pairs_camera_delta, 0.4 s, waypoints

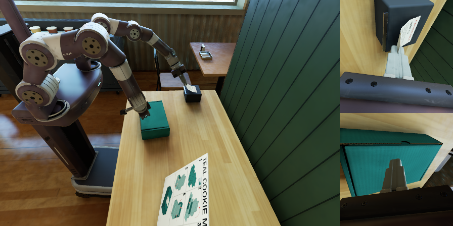R -146 11 916, 0 32 95, -52 -81 28, 0. L 110 -211 1142, 50 80 34, 86 -41 -31, 0. Base. Camera 1545, 3 -72 -69

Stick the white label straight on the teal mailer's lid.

R: position x=+104 y=+11 z=-10 rotation rx=-1.6 ry=-9.6 rz=-14.4 | L: position x=-22 y=-21 z=-74 rotation rx=+0.9 ry=-1.9 rz=+1.1 grip=-1 | base forward=+0 left=+0 turn_left=+0.0
